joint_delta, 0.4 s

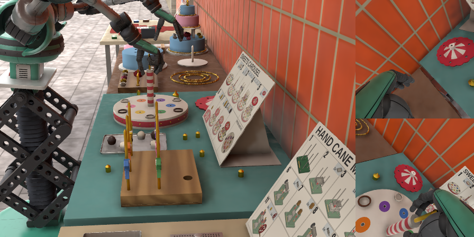R joints -34 137 37 126 69 -42 76, 472 -132 150, 1 0 -100, 98 22 1, 37, tips 16 21 125, 24 73 125, 6 73 125, -10 40 66, -21 40 59. L joints 94 57 -77 101 -109 70 -147, 575 219 209, -1 1 -100, -98 20 1, 96, tips 15 12 123, 21 -106 124, 4 -106 125, -13 -107 122, -28 -104 102. Torso joints 257. Base. Camera 415 -1719 573, 10 93 -37, 99 -11 -1

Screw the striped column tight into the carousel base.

R492495512501498491499498t499502500i500499500m500500499r500500500l500500499 L501500501500501501500500 T499 B500500500
